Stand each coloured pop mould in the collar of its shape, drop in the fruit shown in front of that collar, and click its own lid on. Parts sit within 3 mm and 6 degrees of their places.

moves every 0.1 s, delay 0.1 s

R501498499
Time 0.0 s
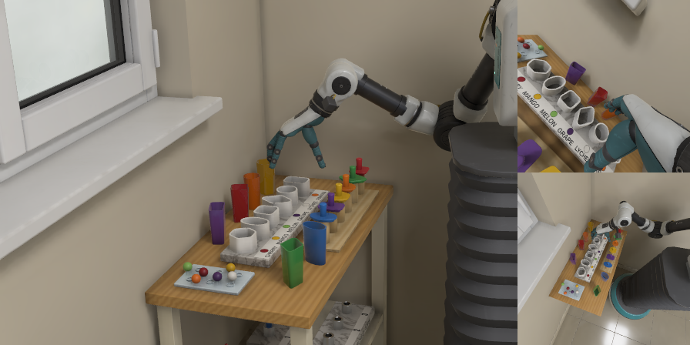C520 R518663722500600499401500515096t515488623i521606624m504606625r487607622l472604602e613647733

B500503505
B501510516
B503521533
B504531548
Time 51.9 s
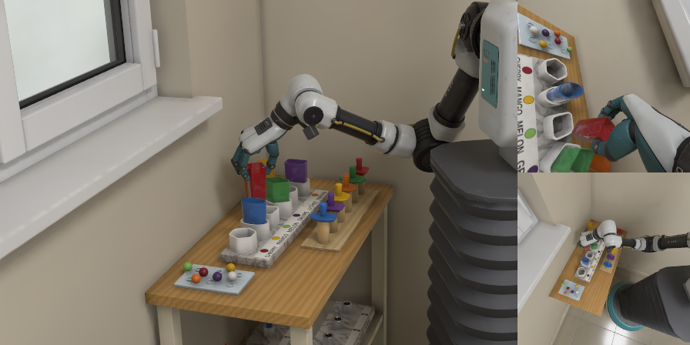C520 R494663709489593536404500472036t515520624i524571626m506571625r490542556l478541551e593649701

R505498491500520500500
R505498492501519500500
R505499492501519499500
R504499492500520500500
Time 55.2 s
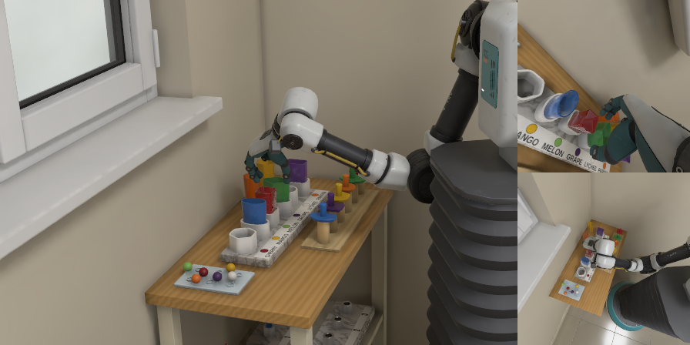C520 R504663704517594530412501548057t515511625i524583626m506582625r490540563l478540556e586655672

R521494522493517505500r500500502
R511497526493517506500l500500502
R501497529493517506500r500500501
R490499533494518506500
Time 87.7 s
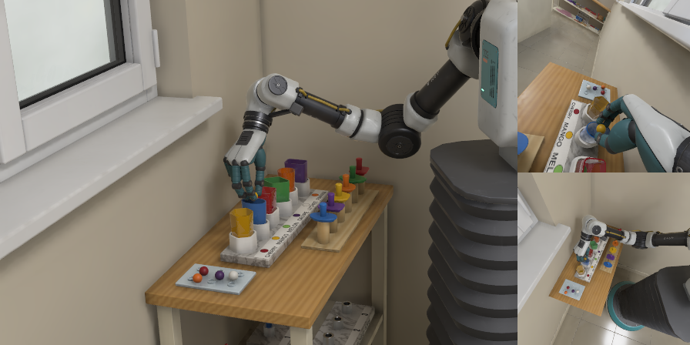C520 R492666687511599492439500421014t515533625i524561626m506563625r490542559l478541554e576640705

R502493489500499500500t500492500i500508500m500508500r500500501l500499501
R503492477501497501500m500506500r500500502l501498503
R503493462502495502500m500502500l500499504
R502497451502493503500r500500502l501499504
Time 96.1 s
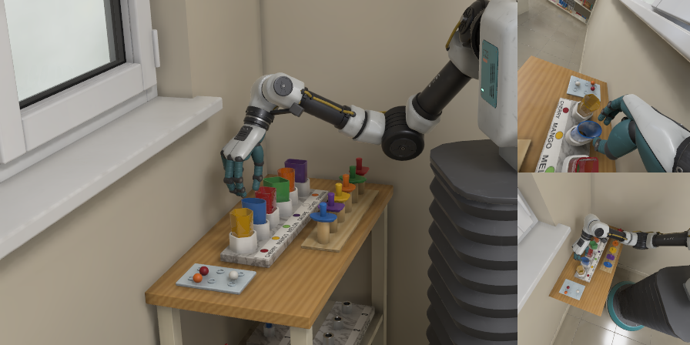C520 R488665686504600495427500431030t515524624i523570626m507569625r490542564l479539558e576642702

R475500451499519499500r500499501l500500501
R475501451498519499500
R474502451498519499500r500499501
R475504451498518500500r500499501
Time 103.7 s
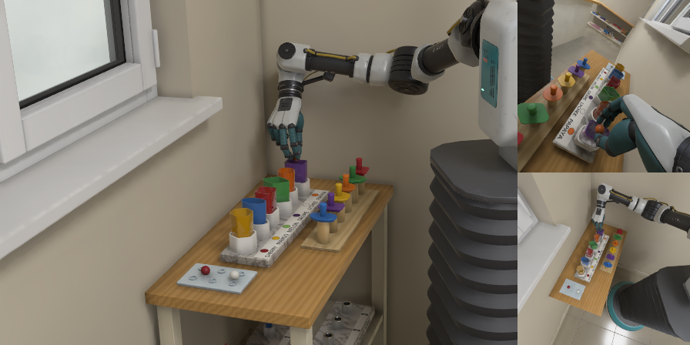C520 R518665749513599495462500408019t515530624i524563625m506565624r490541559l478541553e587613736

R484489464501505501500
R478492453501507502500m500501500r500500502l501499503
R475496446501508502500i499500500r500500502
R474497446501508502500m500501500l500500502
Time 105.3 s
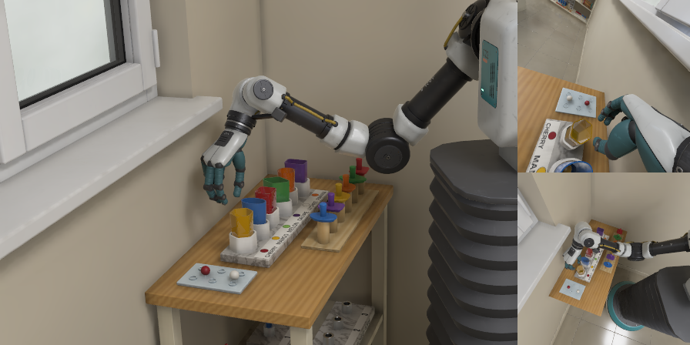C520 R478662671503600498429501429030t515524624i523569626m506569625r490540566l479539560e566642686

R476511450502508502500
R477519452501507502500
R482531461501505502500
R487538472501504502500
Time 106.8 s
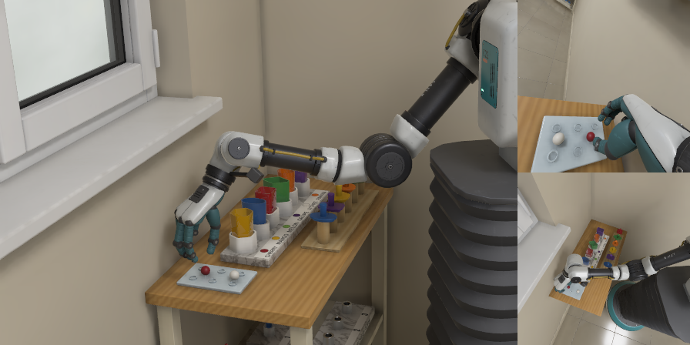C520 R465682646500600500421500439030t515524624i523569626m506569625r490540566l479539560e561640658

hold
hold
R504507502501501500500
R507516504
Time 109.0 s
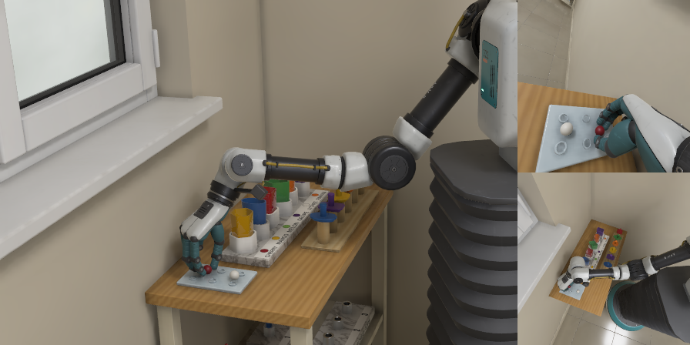C520 R466692648500600500420500440017t515528624i524561625m506558626r490540566l479539560e563642659

hold
R501497499t500504499m500498499r500500497
R501488499r500501498l500501498
R502476500500499500500
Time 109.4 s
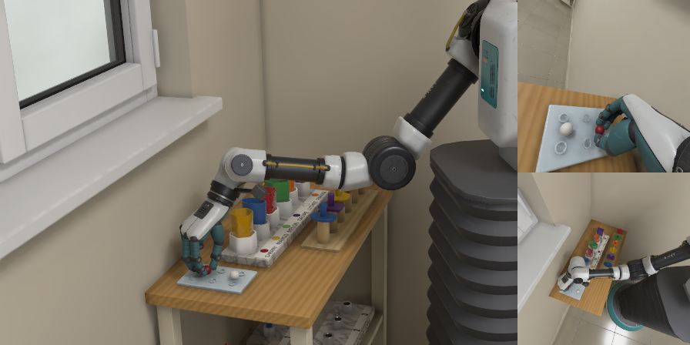C520 R466692648500600500420500440014t515530624i524559625m506559625r490540563l479539557e563642659

R503462502m500499500r499501498
R506454505500498500500
R511453513500496500500
R518456521500493500500t501505499l500500499
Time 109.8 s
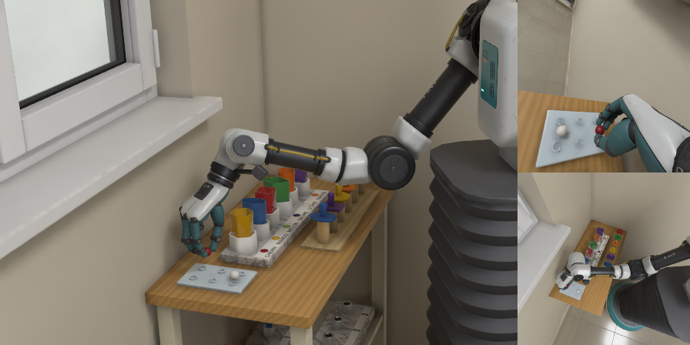C520 R467679649500600500421500439014t515530624i524558625m506559625r490541561l479540556e563642659

R525468530500490500500m500498499
R529479535500488499500t501506499i499496499r500501499l500500499
R531489537500488499500l500501499
R529493534499489499500r500501499
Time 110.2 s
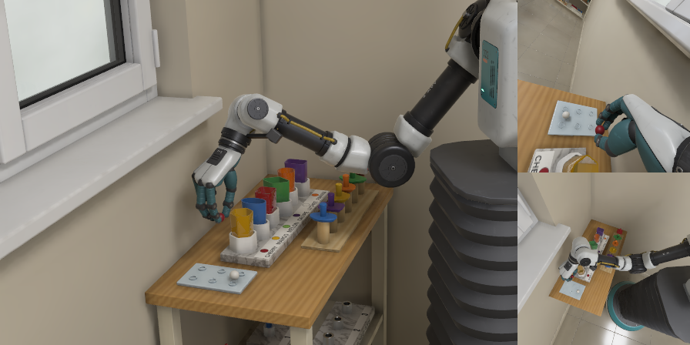C520 R476666660500600501429500429013t515530624i524558625m506559625r490541560l478540555e565644670

R523500526499491499500
R514505516500494500500
R507505507500497500500t501504499i499497499m500499500
R503501501r500499500l501499500
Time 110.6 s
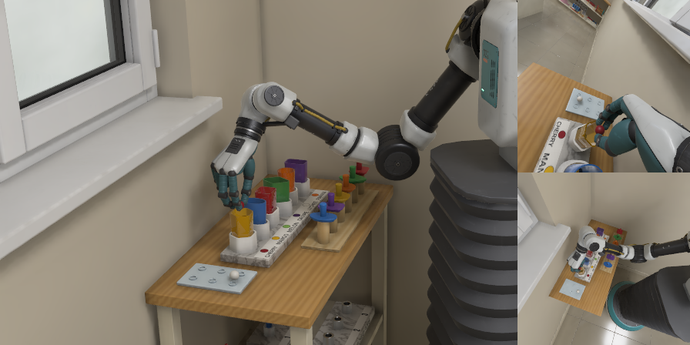C520 R485666671500600500438500421013t515530624i524558626m506559625r490542560l478541554e571645685

hold
hold
R501498498
R500498497
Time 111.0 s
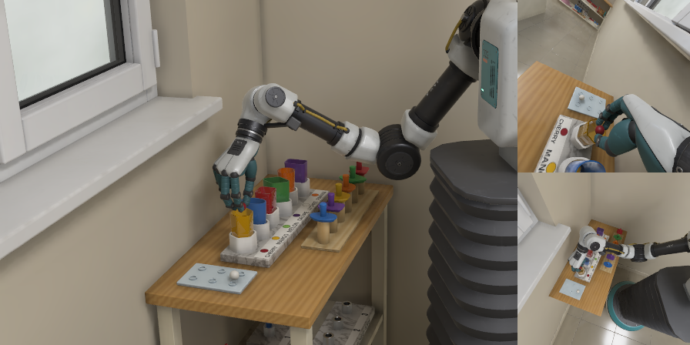C520 R486666671500600500439500421013t515530624i524558626m506559625r490541560l479540554e572646686

hold
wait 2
Rt501503499r500500501l500500501
Rt500501500i500499500m500499500r500500501l500500501
R501497499t500499500i500501500m500501500r500500499l500500499
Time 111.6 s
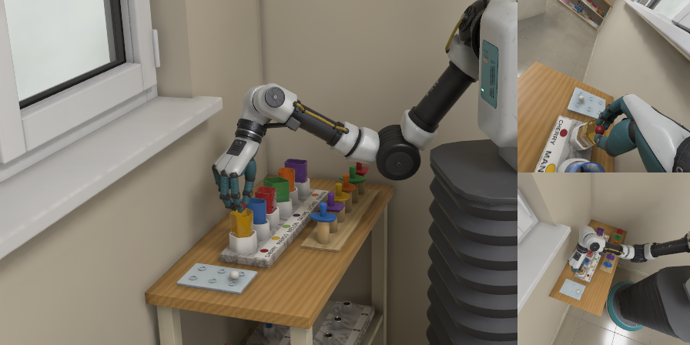C520 R485666671500600500439500421014t515530624i524558626m506559625r490541560l478540554e571646685

R501496497t500497500i500504500m500504500r500500499l500500499
R500493489500498500500t500495500i500506500m500506500
R498492477500495500500t500493500i500511500m500510500r500500502l500500502
R495495462500491500500t500497500i500508500r500500503l500500503
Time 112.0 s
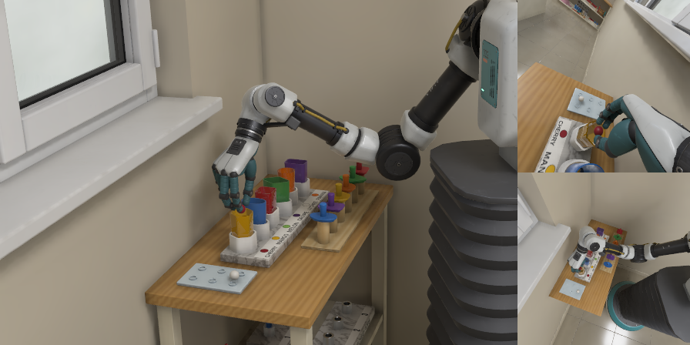C520 R485665669500600500440500420020t515527624i524562626m506562625r490541559l478540554e571645684

R493501452500488500500m500505500r500500504
R493509447500487500500
R493516450501488500500r500500502l501500502
R495527460501491500500r500500502
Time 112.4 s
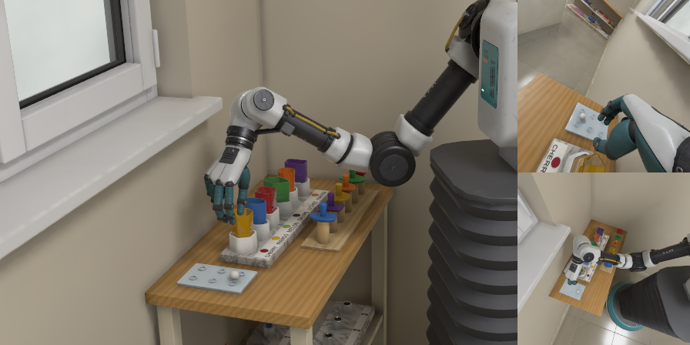C520 R482666652500600500452500412031t514524624i524569626m506569625r490541563l478540557e565644669

R497534472500493500500
R500534485r500500502l500500501
R500524493r500499501
R501512498500500501500l500499501
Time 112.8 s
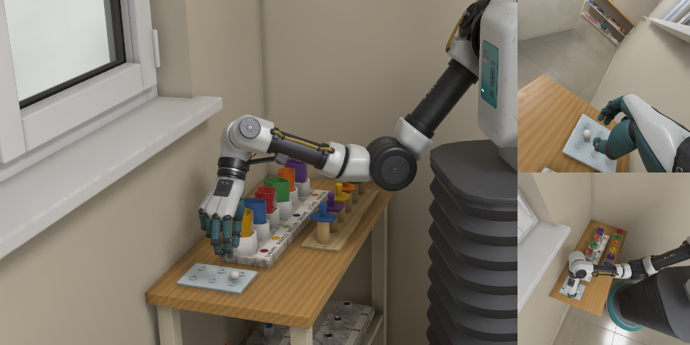C520 R480679640501600500461500408031t515524624i524569626m506569625r490541565l479540558e564643659

hold
R501499499
hold
hold
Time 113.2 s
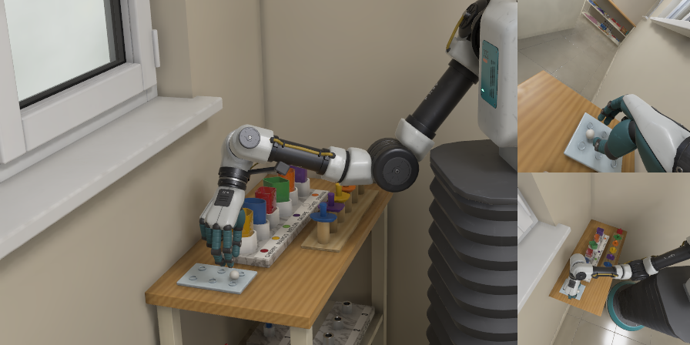C520 R480682640500600500461500408031t515524624i524569626m506569625r490540566l478539559e565643659

R503508502
R505518503
R506524503
R503519501
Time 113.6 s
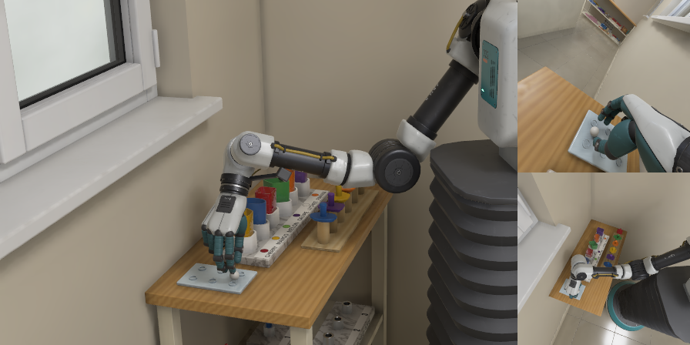C520 R481687641500600500461500408031t515524624i524569626m506569625r490540566l478539559e566644659

R501512499
hold
hold
hold
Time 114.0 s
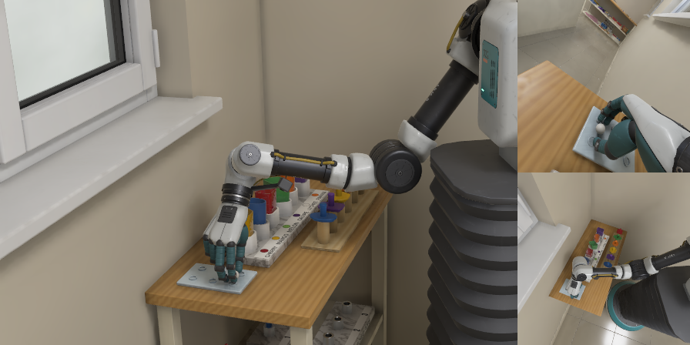C520 R481692641500600500461500408030t515524624i524569625m506569625r490540566l478539559e566644660

hold
hold
Rt500504500i500497500m500496500
Rt500505500i500495500m500495500
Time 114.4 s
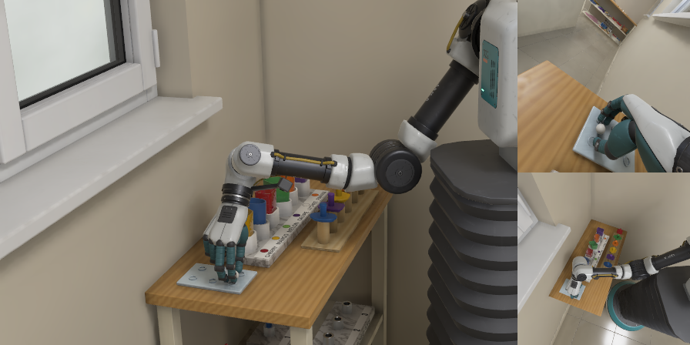C520 R481692641500600500461500408030t515524624i524569625m506569625r490540566l478539559e566644660

Ri500495500m500495500
Rt500504500i500499500m500495500
Rt500504500i500502500m500495500
Rt500504500m500495500
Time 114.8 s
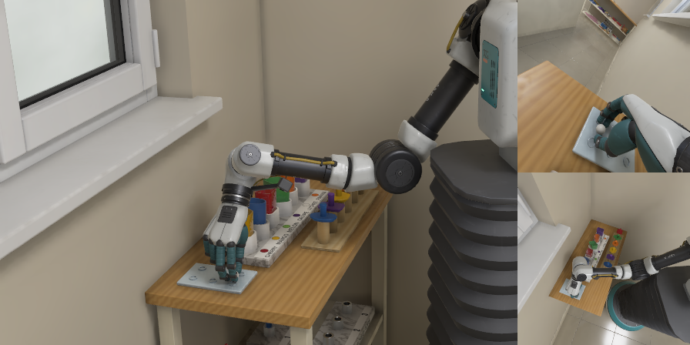C520 R481692641500600500461500408020t515530624i524565625m506563625r490540566l478539559e566644660

Rt500504500m500495500
Rt500501499i500498499m500499499
Rt501505498i499496499m500497498r500501498l501500498
Rr500500497
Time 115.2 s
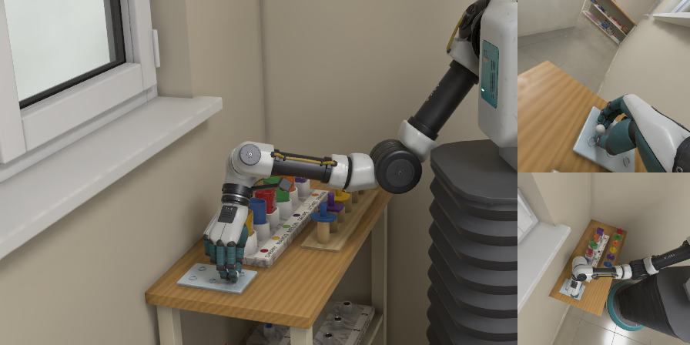C520 R482692641500600500461500408017t515531624i524566625m506561626r490540566l478539559e566644660

R501498499l501501497
R501488500t500504499i500499500r500500497
R502476500t499502500r500500497l500500498
R502461504500499501500r500501498l500501498
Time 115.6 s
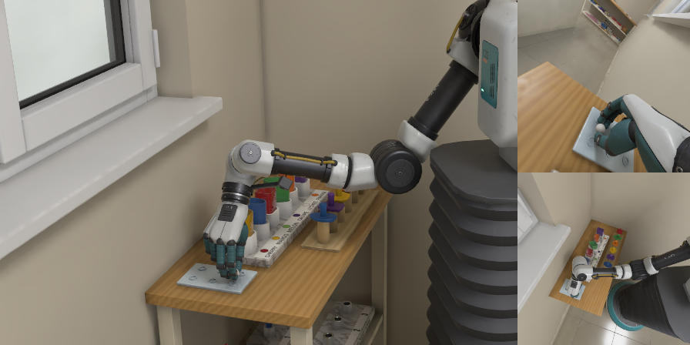C520 R482689641500600500461500408015t516532624i523563625m506561625r490540562l479540556e567644660

R504453509m500498499r500501498
R507449520500498500500t499503499
R511454531500498499500
R515464543500497500500
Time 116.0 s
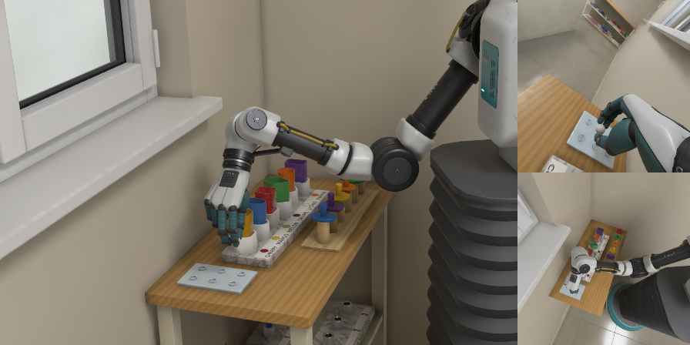C520 R483672646500600500463500407015t515532624i523563625m507561625r490541560l479541554e566644663

R517476550500496500500
R519487554500495499500t500504499m500497499
R519493556500495499500
R519497556500495499500
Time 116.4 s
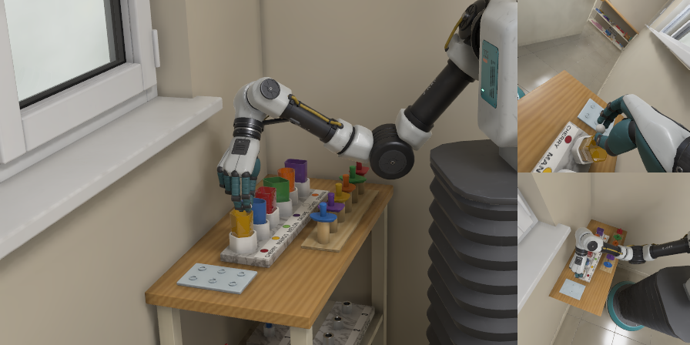C520 R490663667500600500468500405015t515532624i523563625m507561625r490541560l479541554e567644682

R519499556500495500500t500503499
R519498556500496500500
R519498556500496500500t500502500
R519498557500495500500
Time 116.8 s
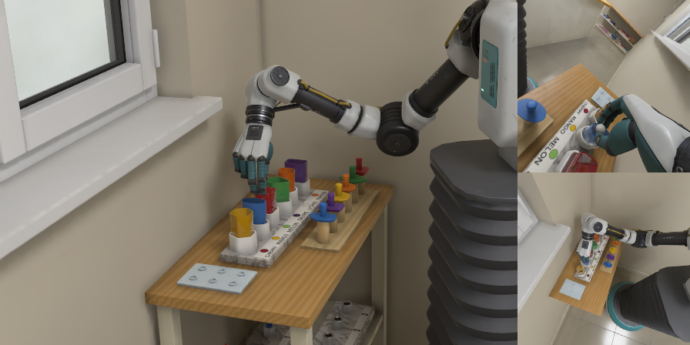C520 R497663689500600500474500403015t515532624i523563625m507561625r490541560l479541554e575639706

R519499557500495500500
R519499556500496500500
R520499556500496500500
R519500554500495500500
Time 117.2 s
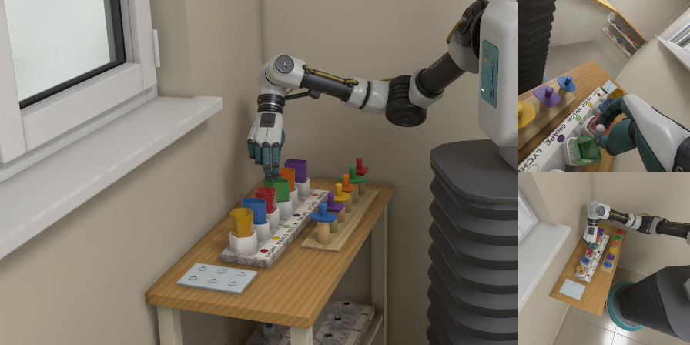C520 R505663712500600500481500402015t515532624i523563625m507561625r490541560l479541554e583628724

R518501552500495500500
R514504541
R510507528501498499500
R506506513
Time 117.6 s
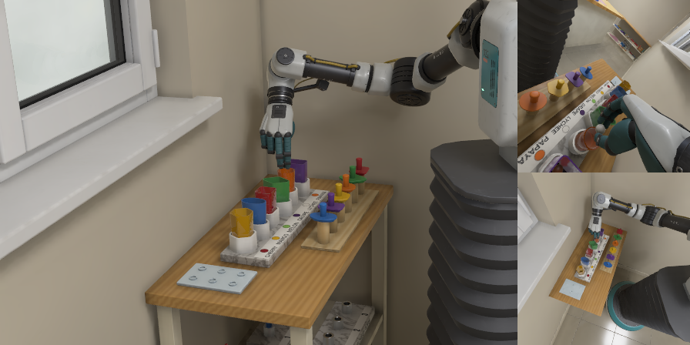C520 R511665732500600499486499401015t515532624i523563625m507561625r490541560l479541554e587619733

hold
hold
hold
hold
